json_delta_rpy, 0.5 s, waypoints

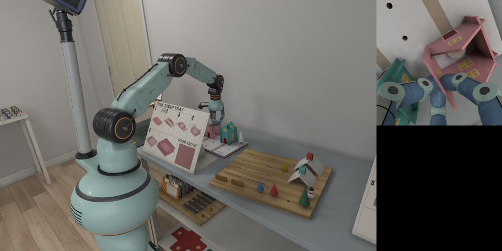R 643 110 112, 2 7 -100, 88 48 5, 0, tips 0 -7 146, 8 5 147, -6 2 145. Base. Camera -400 -899 701, 59 72 -38, 74 -66 -10

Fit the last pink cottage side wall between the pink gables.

{"arm": {"position": {"x": -0.5, "y": 0.7, "z": -14.6}, "grip": 0.03, "thumb": {"thumb_x": 0.0, "thumb_y": 13.2, "thumb_z": -8.0}, "index": {"index_x": -19.6, "index_y": -12.2, "index_z": -13.9}, "middle": {"middle_x": 16.3, "middle_y": -8.1, "middle_z": -11.1}}, "base": {"forward": 0.0, "left": 0.1, "turn_left": 0.0}}
